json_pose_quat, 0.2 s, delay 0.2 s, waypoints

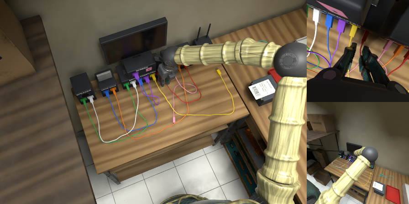R 781 -133 86, 7 11 -99, 9 -99 -11, 19. Camera 206 136 1320, 36 -13 -92, -36 -93 -1
{"arm": {"position": [0.781, -0.133, 0.086], "rotation": [0.056, -0.997, -0.042, -0.036], "gripper": 0.019}}

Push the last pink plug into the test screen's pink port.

{"arm": {"position": [0.718, -0.125, 0.086], "rotation": [0.044, -0.833, -0.550, -0.025]}}
